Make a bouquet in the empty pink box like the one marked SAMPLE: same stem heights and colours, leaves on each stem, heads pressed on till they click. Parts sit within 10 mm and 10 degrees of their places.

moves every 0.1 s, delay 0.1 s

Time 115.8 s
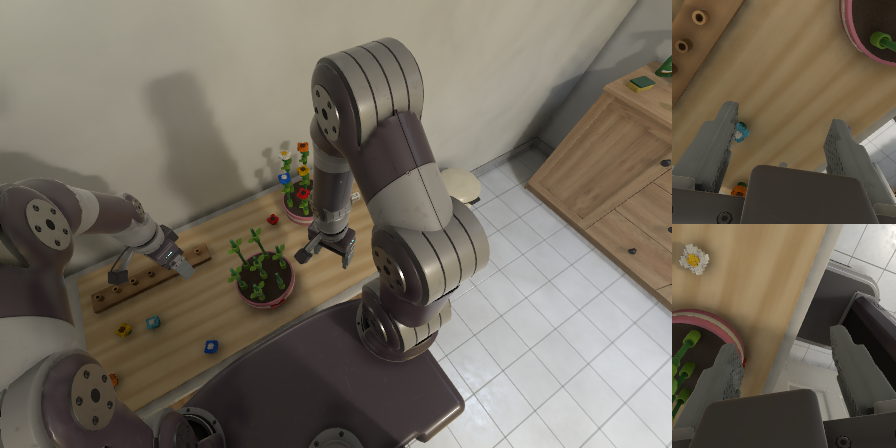C559 R498672330500600500587500451070e508548312 L404673321500600500588500453065e422562280

L488512467500485500500
L485514461500482500500
L484516459500481500500
L484516458500481500500
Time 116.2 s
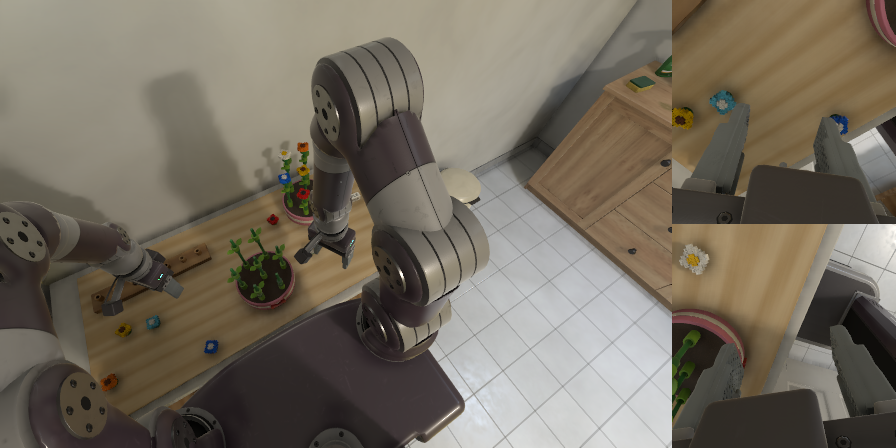C559 R498672330500600500587500451070e508548313 L398679307501600501597500477053e417563275

L484516458500481501500
L484516458500480501500
L485516459499480500500
L485516458499481500500
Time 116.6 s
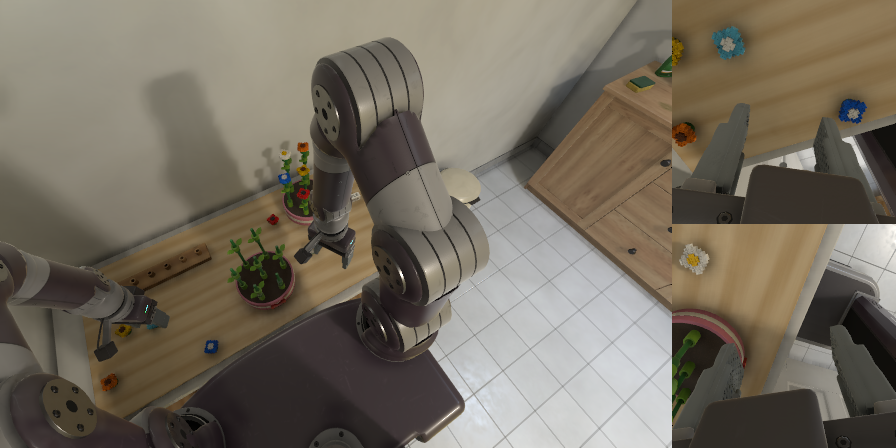C559 R498672330500600500587500451070e508548313 L391686289501600501600499506053e409565269

L484516458499481501500
L484516458499481501500
L484516458500480500500
Re500500501 L485516459500481500500e482514475
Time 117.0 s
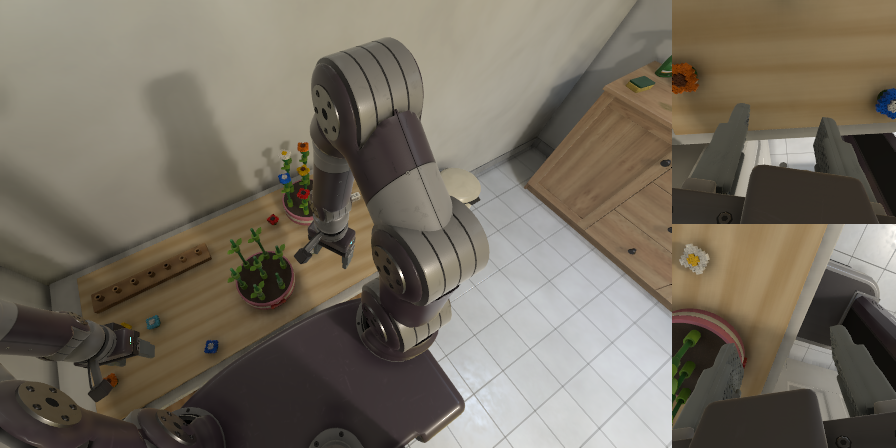C559 R498672330500600500587500451070e508548313 L384694272501600501594499535053e400570260

L487514465499484501500
L490510473499488501500
L495505484500493501500
hold
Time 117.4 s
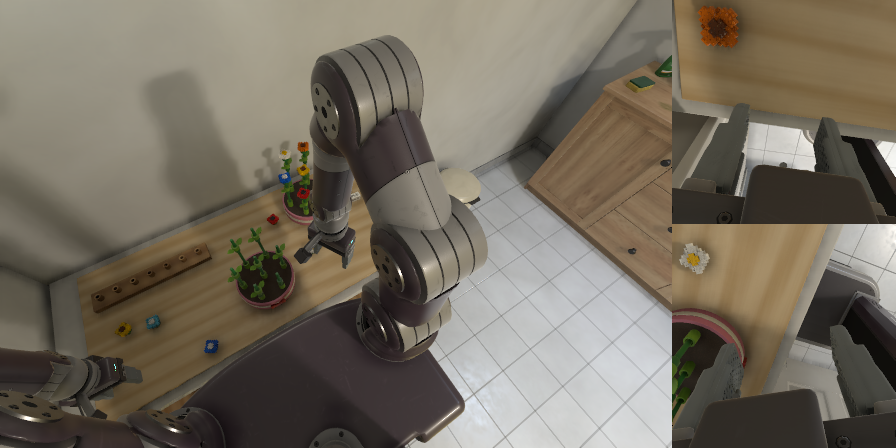C559 R498672330500600500587500451070e508547313 L380698260500600501586499551053e395573253

hold
hold
hold
B500499500
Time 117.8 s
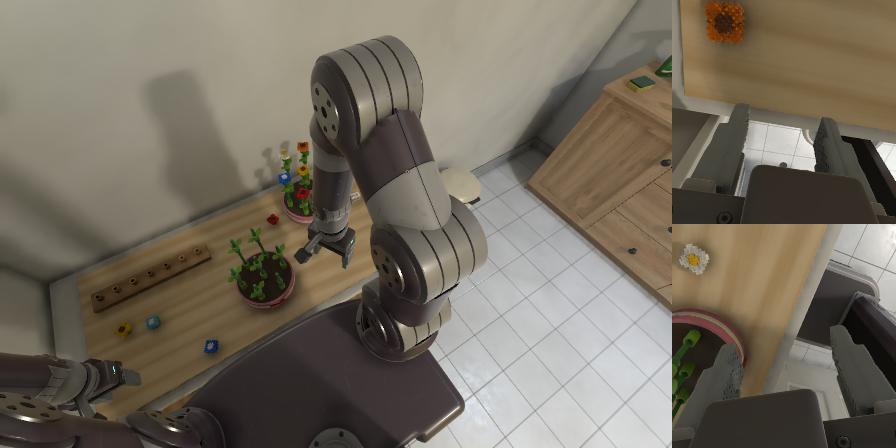C559 R498672330500600500587500451070e508547313 L379698260500600501586500551053e395573253

B500492500
B500479500
B500465500
B500453500
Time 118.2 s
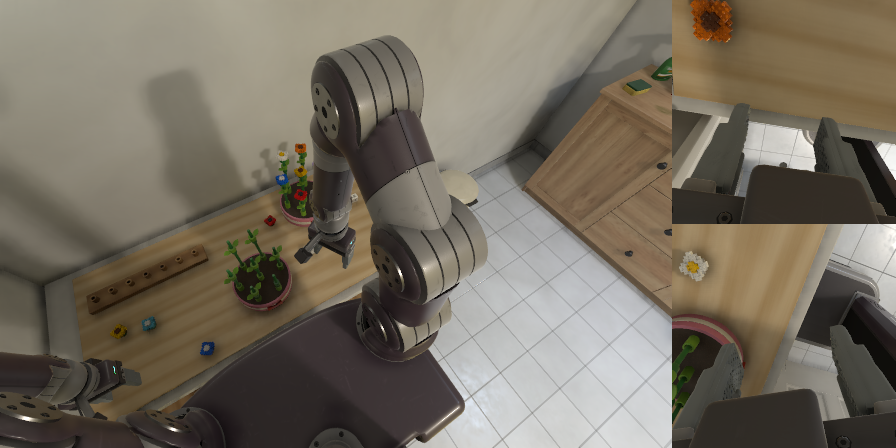C559 R499672331501600500587499451070e511548315 L381699261500600501586499551053e398573255

B500444500
B500441500
B500442500
L498500498 B500448500
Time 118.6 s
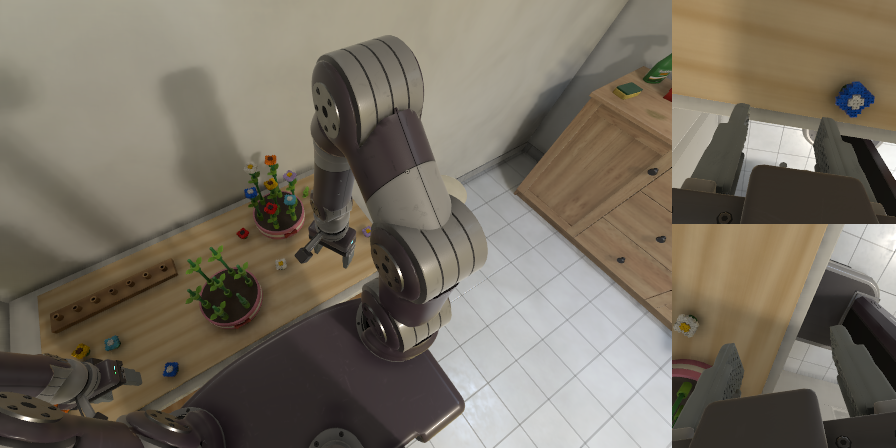C559 R497672330500600500587500451070e507547312 L379698260500600501586500551053e394573252

B500457500
B500470500
B500484500
hold
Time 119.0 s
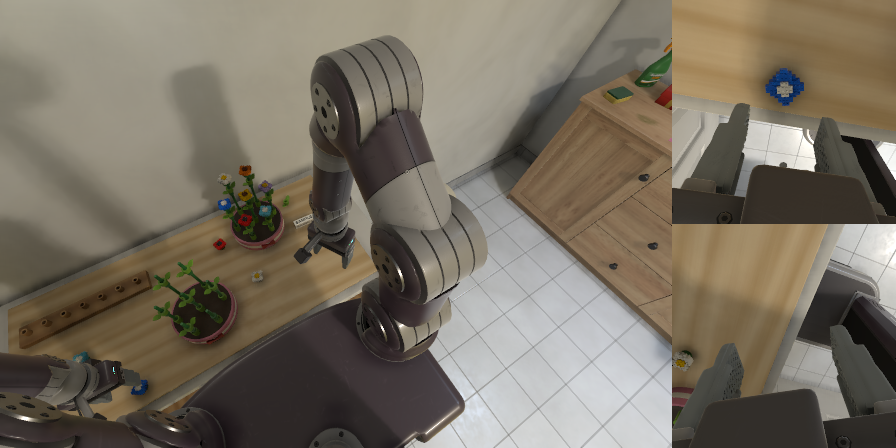C559 R497672329500600500587500451070e506547312 L378698259499600500586500551053e393573251

L497501498500500499500
hold
hold
hold
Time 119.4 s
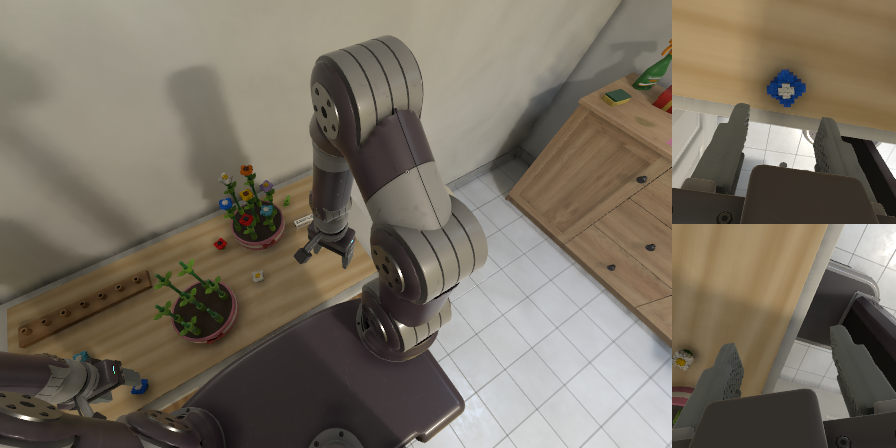C559 R498672330501600500587500451070e509547314 L380698261500600500586499551053e396573253

L503498500
hold
hold
R500500500500500500467 L500500499
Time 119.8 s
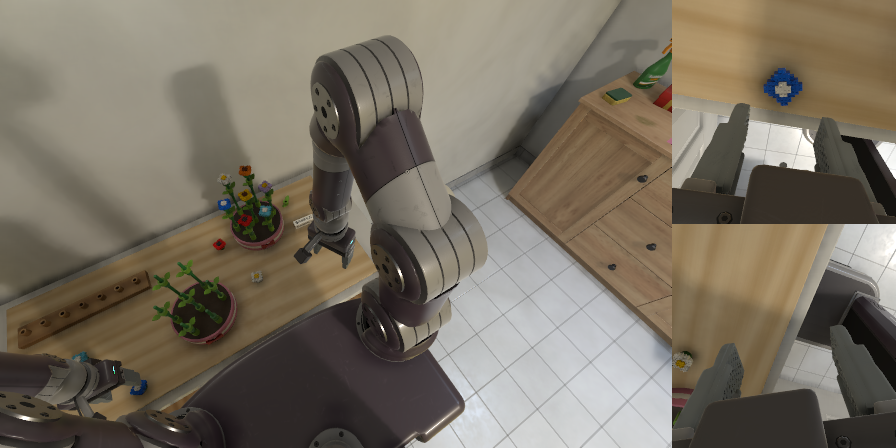C559 R498672330500600500587500451070e508547313 L379698260500600500586500551053e395573253

R499502505500499500500 L500504500
R498506513501497501500 L500510501
R495512526501494502500 L499519502500501500500
R492518537501492502500 L498526503
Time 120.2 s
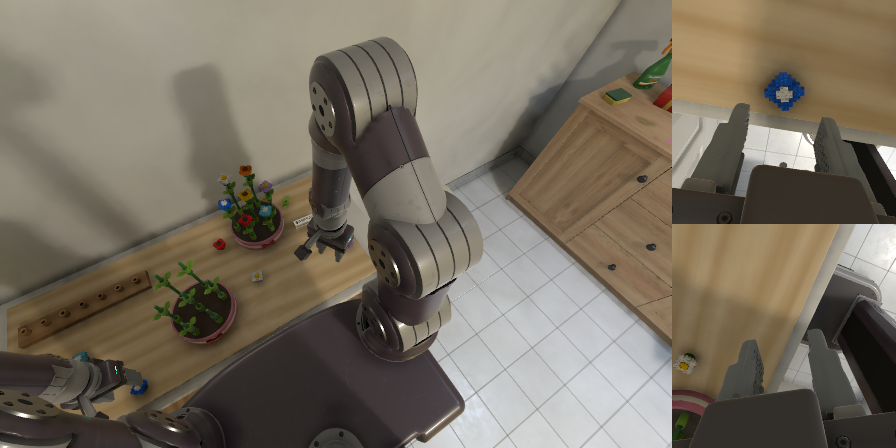C559 R496675336499600501589501455037e507551318 L379703261501600500586499551053e392578254

R490521544502491503500 L498523502
R489522547503490503500 L500514501
R489523548503489503500 L501506500500500501500
R489523547502489503500
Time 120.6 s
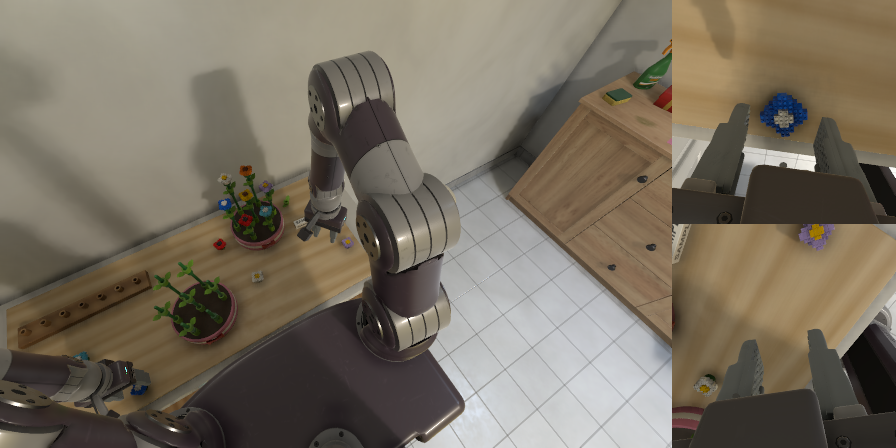C559 R491685355495600502595505469037e505562331 L378710261500600500586500550053e390585255

R489523547502489504500
R489523549502489504500
R488523549502490504500
R487522547502490503500
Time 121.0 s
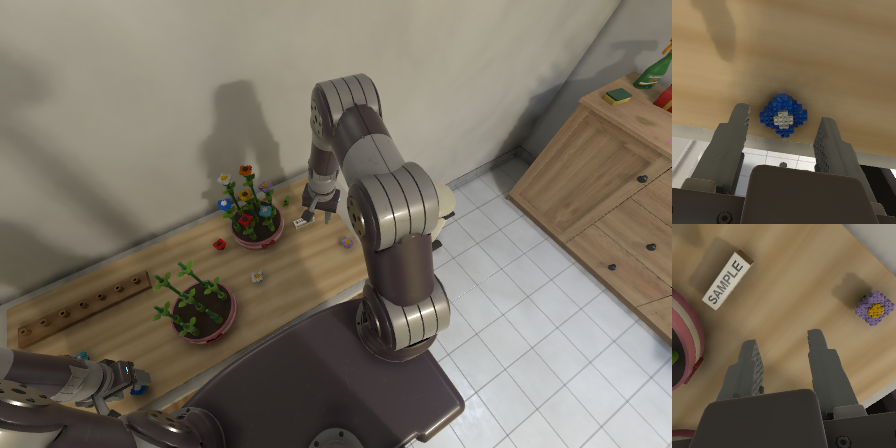C559 R486695376490599502598510484037e504577343 L378710261500600500586500550053e390584255

R485521546503489503500
R482521546502489504500
R478521545502490504500
R473519541502490504500
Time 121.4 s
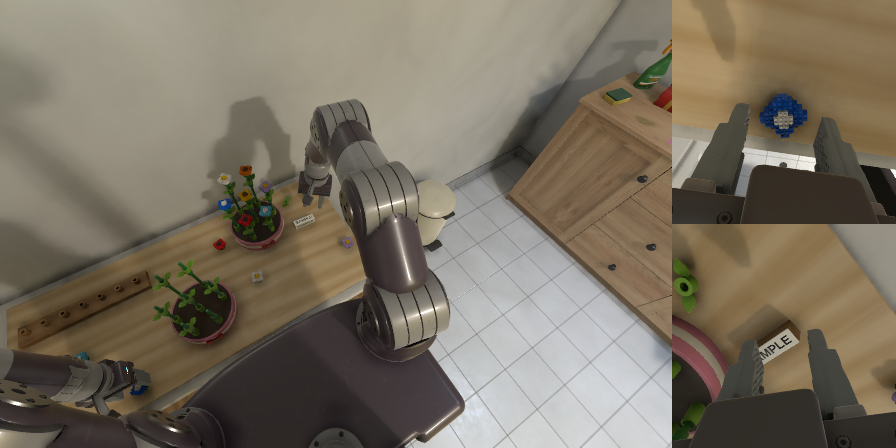C559 R478705396485599502599515500037e502595352 L378710261500600500586500550053e390584255

R468513529502491504500
R465507516501492503500
R464502507501492503500
R467501503501493503500
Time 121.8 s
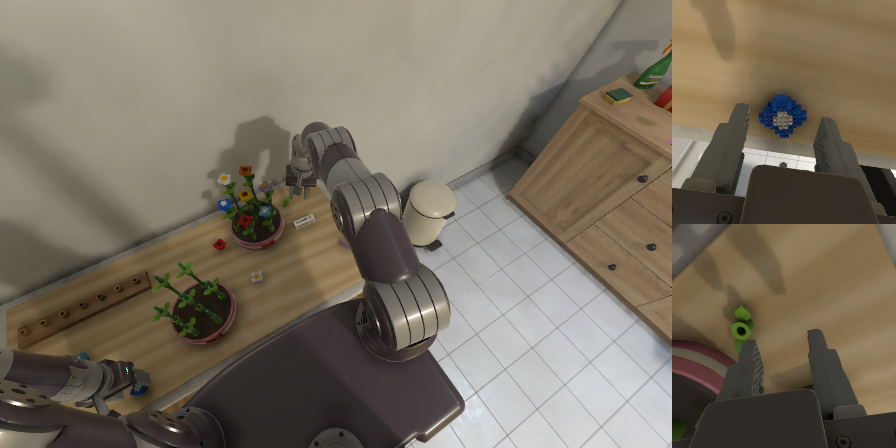C559 R464709404481598500597519513037e497610353 L378710261500600500586500550053e390584255

R478503500501496502500
R490505500
R497503500
hold
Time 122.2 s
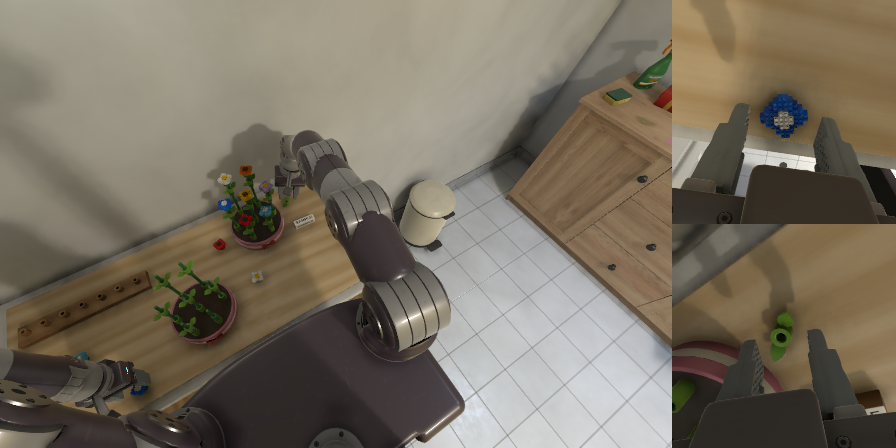C559 R457711404479598500597520516037e494615353 L378710261500600500586500550053e390584255

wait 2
R501499499
hold
R502499500
hold
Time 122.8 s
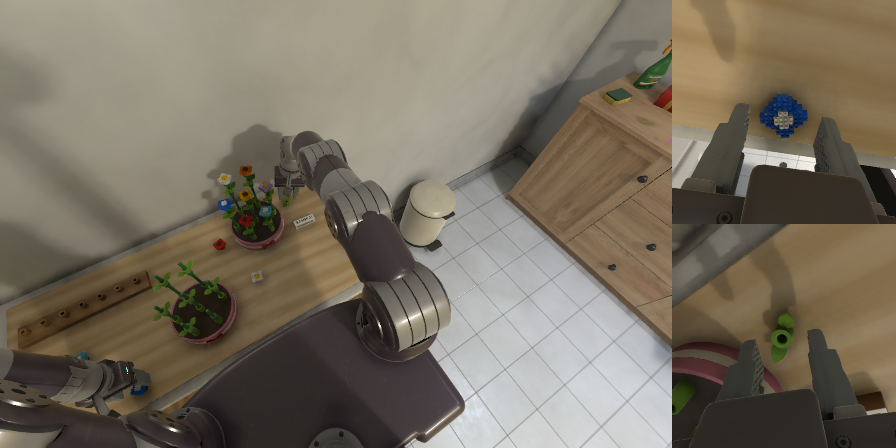C559 R457711405479598500596521516037e494615353 L378710261500600500586500550053e390584255

hold
hold
R499503497498502502500
R497508496496504503500
R497512497497503502500
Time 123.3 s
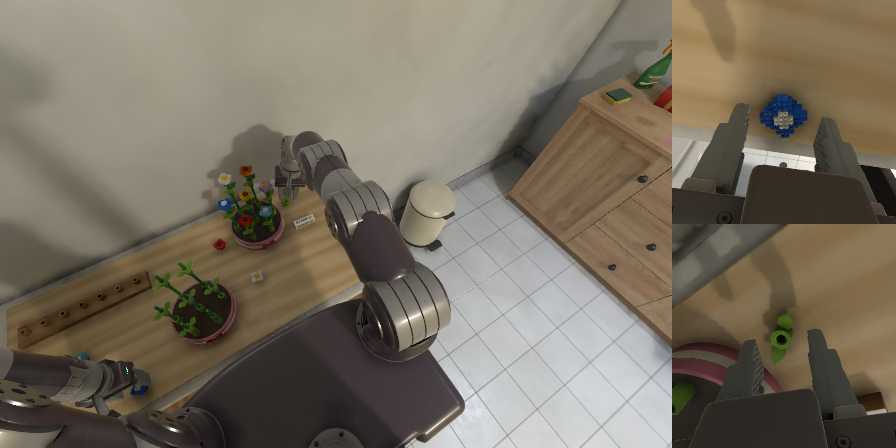C559 R457712404477597498596523514037e495618353 L378710261500600500586500550053e390584255

R497513498
R498510499
R499506499
hold
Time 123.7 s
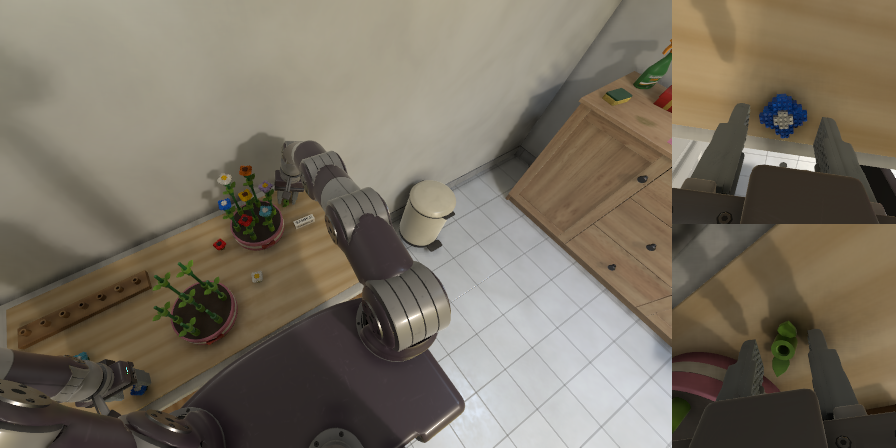C559 R456717404477597497596524512037e495624352 L378710261500600500586500550053e390584255

hold
R501499499500500501463
hold
hold
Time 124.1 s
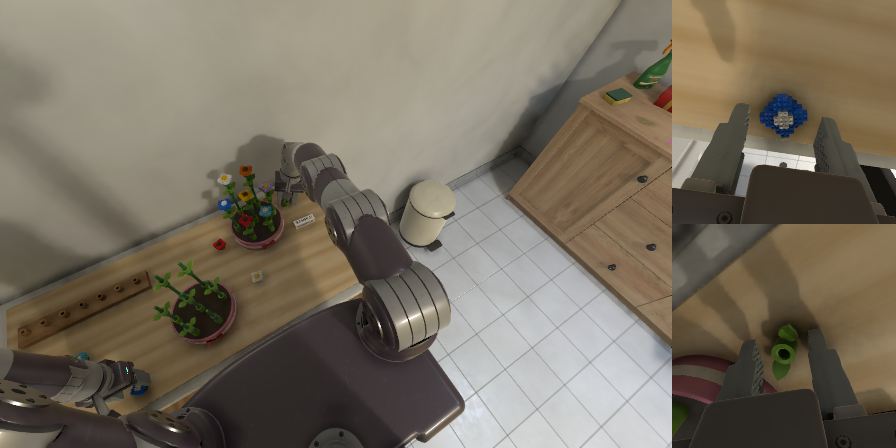C559 R456717404476597497596524512020e495624353 L378710261500600500586500550053e390584255

hold
R501498499
R501493499
R503486499
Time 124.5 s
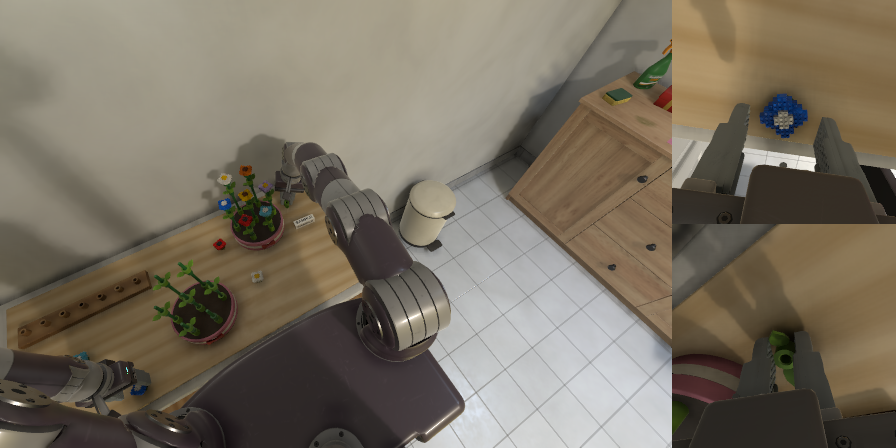C559 R456716404476597497596525512018e495623353 L378710261500600500586500550053e390584255

R509475496500502499500
R516465493500504498500
R522457491500504497500
R526452488500505497500
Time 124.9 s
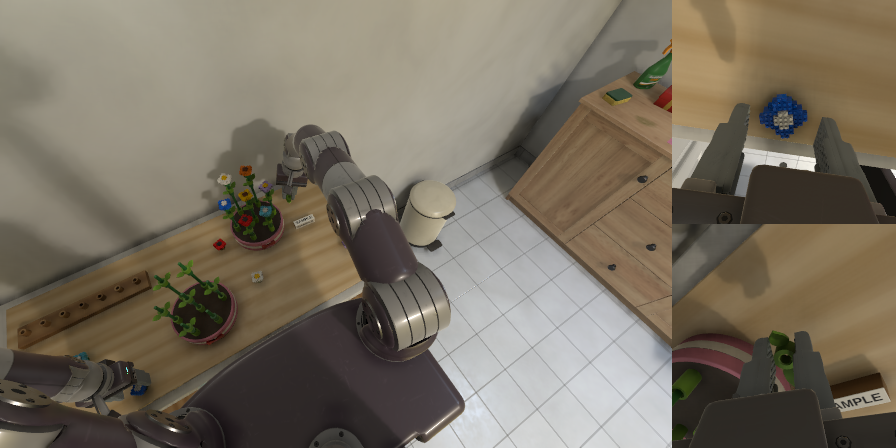C559 R461703402477597499597523508018e497604353 L378710261500600500586500550053e390584255

R523450483499506497500
R518451475499506496500
R507457466499505496500
R496463458499505497500
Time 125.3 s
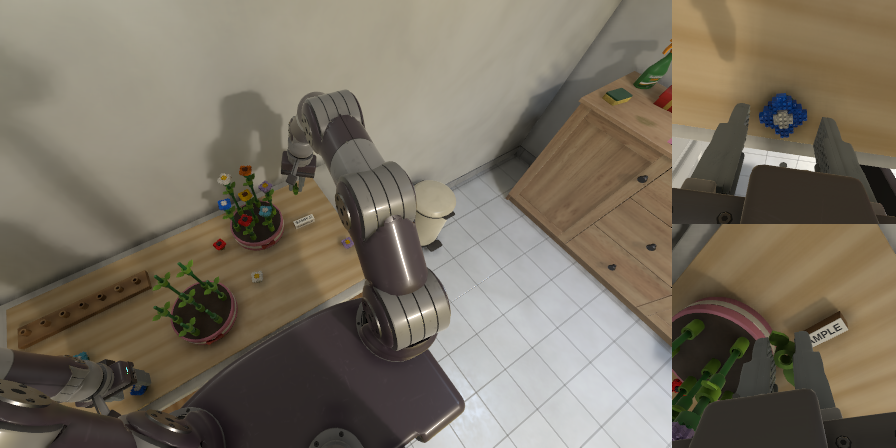C559 R468683392482598501598518499018e499579345 L378710261500600500586500550053e390584255

R487470453499505497500
R482476452499505497500
R479480451498506497500
R479483449498506497500
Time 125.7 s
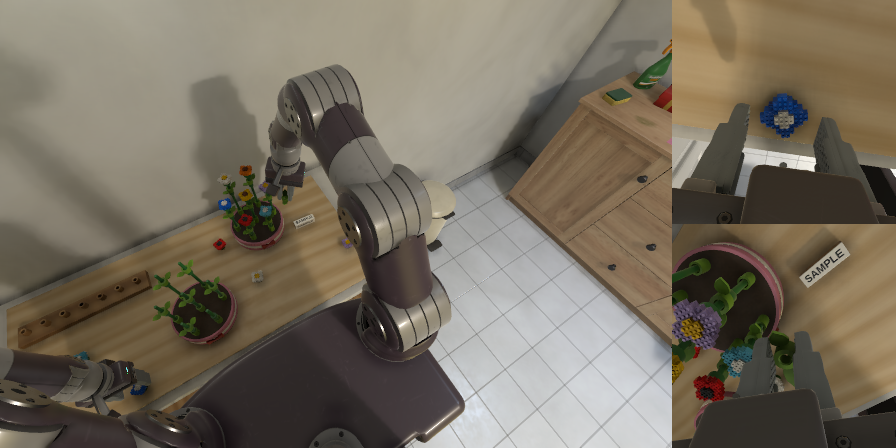C559 R461672372486599502599514491018e495564331 L378710261500600500586500550053e390584255

R478485450499505497500
R477487449499505497500
R477490449498506497500
R476492448498506498500
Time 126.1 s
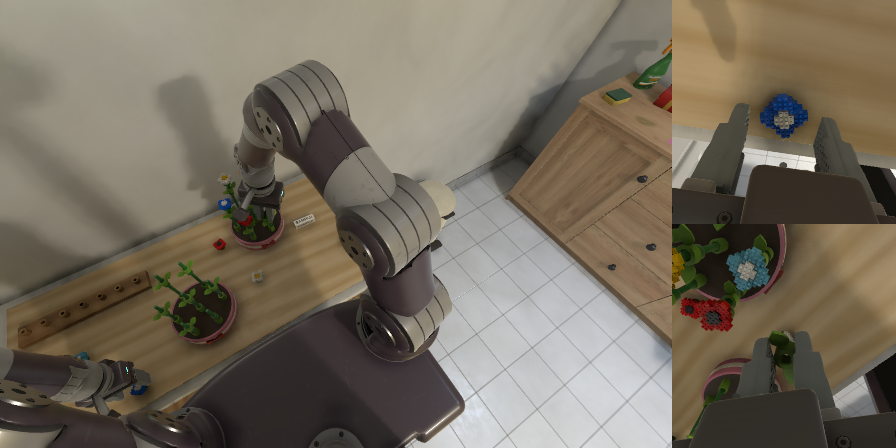C559 R451667351491600503598509483018e489557318 L378710261500600500586500550053e390585256

R475496448499506498500
R474499450499505498500
R473504451498505497500
R472509451498506497500
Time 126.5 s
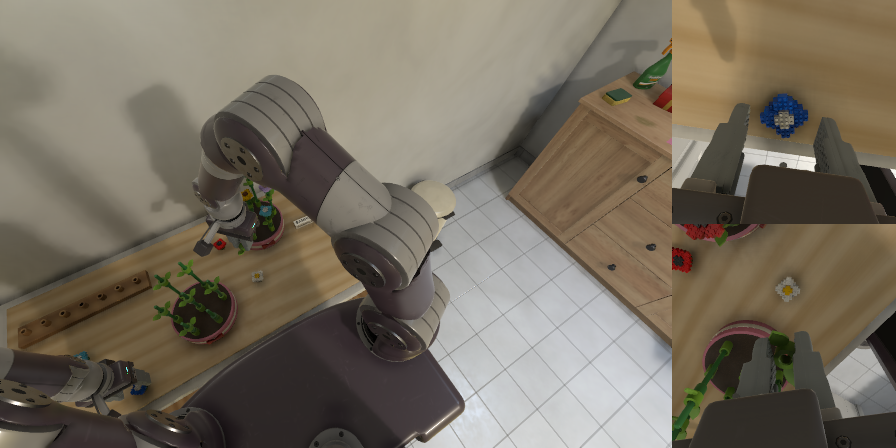C559 R440667329495600502597505475018e482556307 L378710261500600500586500550053e390585256

R471513453499506498500
R471515455499505499500
R473516459498505499500
R477515465498504499500
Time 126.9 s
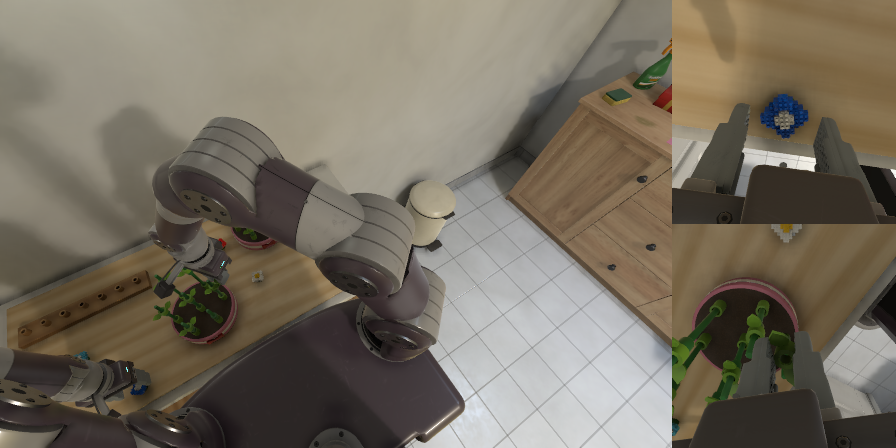C559 R428673311499600501594501467018e472562298 L378710261500600500586500550053e390584256

R486512476499503499500
R494509488
R498505496
hold
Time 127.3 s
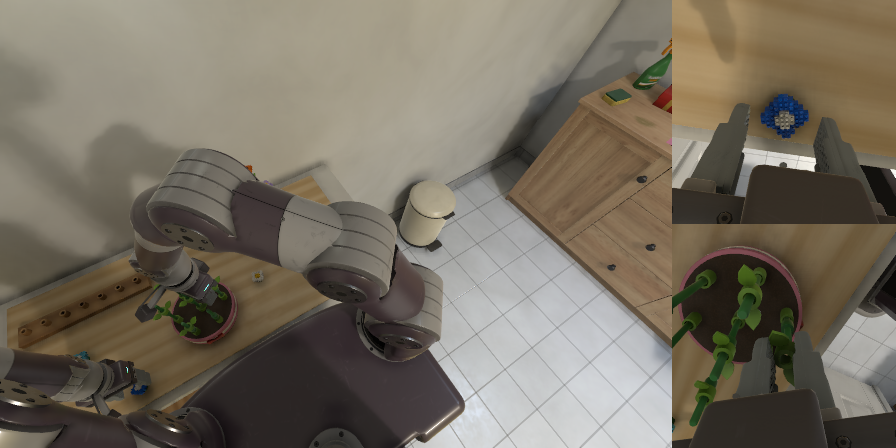C559 R424677304500600500593500464018e467566295 L379710261500600500586500550053e390584256

hold
hold
R501501497501508501500 L501503499
R500504494503516502500e498501498 L502508500e501510500
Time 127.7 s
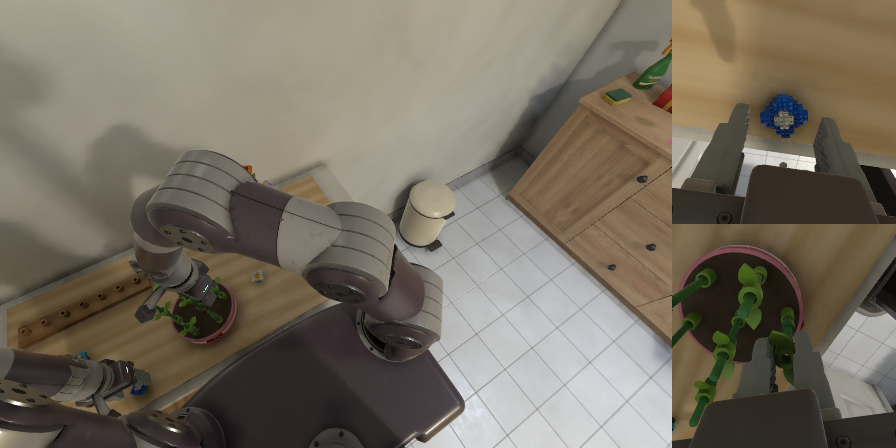C559 R423678304500600501592501460018e467566295 L378711261500600500586500550053e390585256

R500505493504518502500e496501492 L502512500e501513500
R500505494504517502500e497502492 L501512499e499513500
R500504494503510501500e498503494 L501509499e498510501
R501504495e498503497 L501505500e500506500
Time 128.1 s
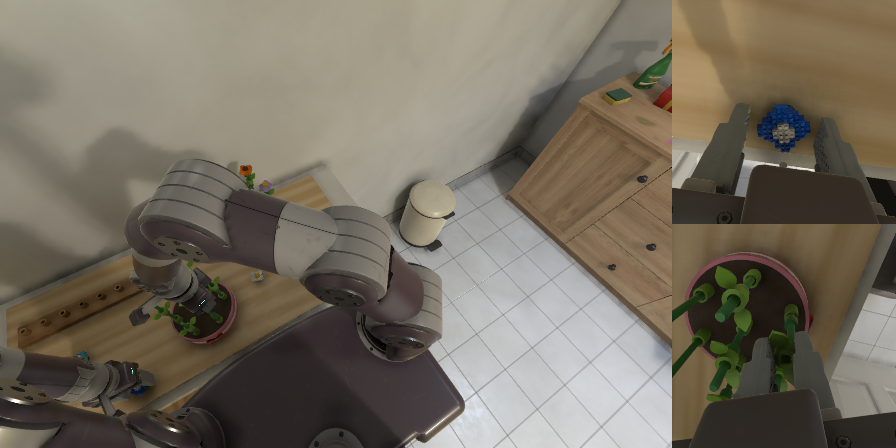C559 R423680301498600506580505441018e466567292 L379715261500600500586500550053e390590256

R501505497500501500500
R501506499
R501507499
R502509499
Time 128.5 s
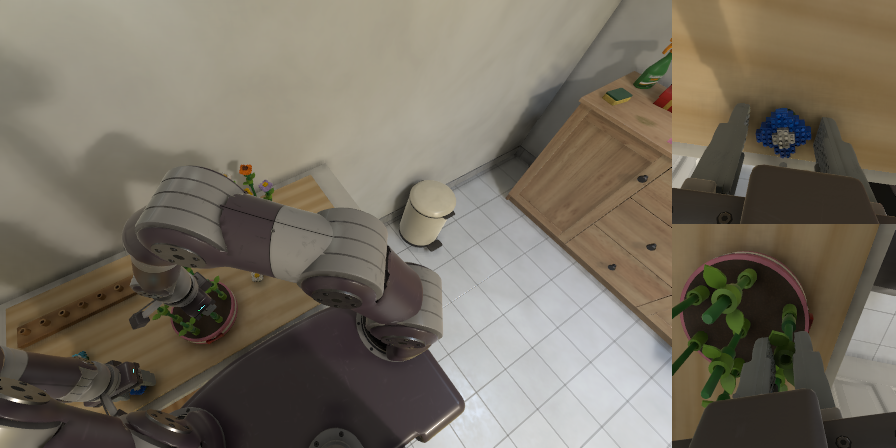C559 R423682300499600506580505440018e464569291 L379716261500600500586500550053e390590256

R502512500
R501515500
R501517500
R501518500
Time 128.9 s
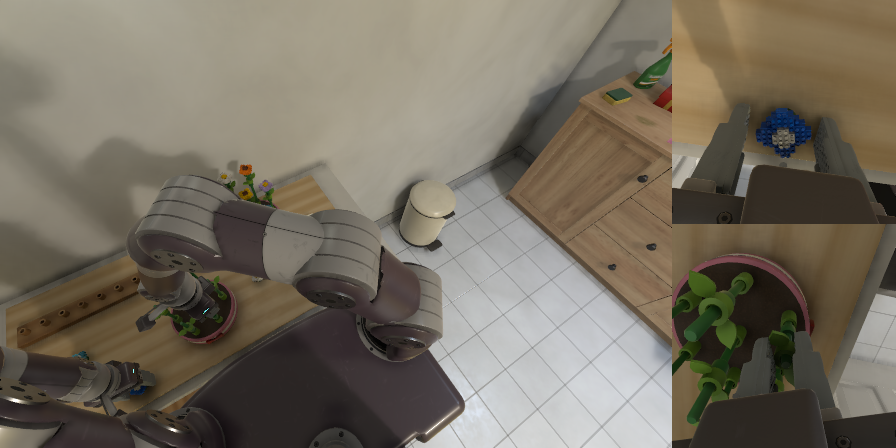C559 R423689300499600506580505440018e462573292 L379716261500600500586500550053e390590256

R501515500
R502509499
R502503499
hold
